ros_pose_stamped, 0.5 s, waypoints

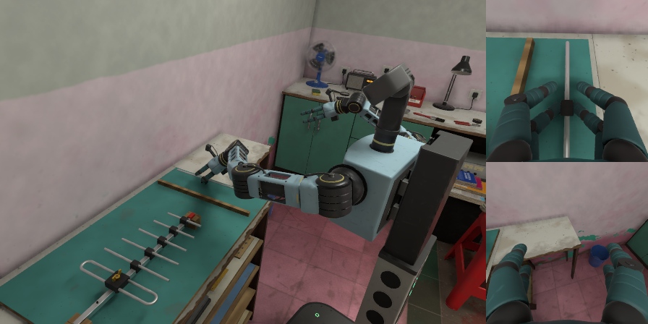R 503 -403 290, 87 0 -50, 0 -100 0, 112, tips 19 -66 131, 19 66 131, -19 66 131, -19 -66 131. L 705 89 61, 67 19 -72, 28 -96 0, 26, tips 19 21 131, 19 -21 131, -19 -15 131, -19 15 131. Base. Camera -201 963 804, 55 -69 -47, -75 -65 9
right_pose: {position: {x: 0.5027, y: -0.4034, z: 0.2899}, orientation: {x: 0.865, y: 0.001, z: 0.502, w: 0.001}}
right_gripper: {position: 0.1117}
right_thumb: {thumb_x: 0.0186, thumb_y: -0.0660, thumb_z: 0.1311}
right_index: {index_x: 0.0186, index_y: 0.0659, index_z: 0.1311}
right_middle: {middle_x: -0.0186, middle_y: 0.0659, middle_z: 0.1311}
right_ring: {ring_x: -0.0186, ring_y: -0.0659, ring_z: 0.1311}
left_pose: {position: {x: 0.7045, y: 0.0892, z: 0.0613}, orientation: {x: -0.918, y: -0.129, z: -0.370, w: 0.052}}
left_gripper: {position: 0.0262}
left_thumb: {thumb_x: 0.0186, thumb_y: 0.0211, thumb_z: 0.1311}
left_index: {index_x: 0.0186, index_y: -0.0213, index_z: 0.1306}
left_middle: {middle_x: -0.0186, middle_y: -0.0153, middle_z: 0.1307}
left_ring: {ring_x: -0.0186, ring_y: 0.0155, ring_z: 0.1306}
base: {forward: 0.0000, left: 0.0000, turn_left: 0.000}

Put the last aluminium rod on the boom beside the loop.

right_pose: {position: {x: 0.5025, y: -0.4033, z: 0.2900}, orientation: {x: 0.865, y: 0.002, z: 0.502, w: 0.001}}
right_thumb: {thumb_x: 0.0186, thumb_y: -0.0658, thumb_z: 0.1312}
right_index: {index_x: 0.0186, index_y: 0.0657, index_z: 0.1312}
right_middle: {middle_x: -0.0186, middle_y: 0.0657, middle_z: 0.1312}
right_ring: {ring_x: -0.0186, ring_y: -0.0657, ring_z: 0.1312}
left_pose: {position: {x: 0.6791, y: 0.1475, z: 0.1552}, orientation: {x: -0.919, y: -0.129, z: -0.370, w: 0.052}}
left_gripper: {position: 0.0268}
left_index: {index_x: 0.0186, index_y: -0.0217, index_z: 0.1306}
left_middle: {middle_x: -0.0186, middle_y: 0.0007, middle_z: 0.1239}
left_ring: {ring_x: -0.0186, ring_y: -0.0001, ring_z: 0.1238}
base: {forward: 0.0000, left: -0.0001, turn_left: 0.000}
